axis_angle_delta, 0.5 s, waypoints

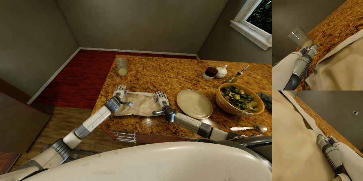R 490 -276 870, 38 -3 -93, 92 -8 38, 29, tips 55 104 74, 27 142 97, 4 153 102, -18 144 98, -40 123 85. L 534 32 965, 25 -7 -97, -94 24 -26, 30, tips 56 -104 75, 27 -144 97, 4 -154 102, -18 -145 97, -40 -122 87. Base. Head -9 53. Camera 122 -11 1598, 59 -10 -80, -16 -99 0

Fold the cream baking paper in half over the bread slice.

right position: -0.2 0.0 -0.5; rotation: 0.24 0.97 -0.01 1.4; gripper: 2.6; thumb: 0.0 0.0 0.0; index: -0.1 -0.1 0.2; middle: 0.0 -0.4 0.5; ring: 0.0 0.1 -0.4; little: 0.0 0.0 0.0
left position: -0.9 -0.8 -4.1; rotation: 0.06 -1.00 -0.02 0.2; gripper: 3.0; thumb: -0.1 -0.1 0.0; index: 0.0 0.1 0.0; middle: 0.0 0.0 0.0; little: 0.0 -0.3 -0.3
base: 0.0 0.0 0.0
head: -0.1 0.0
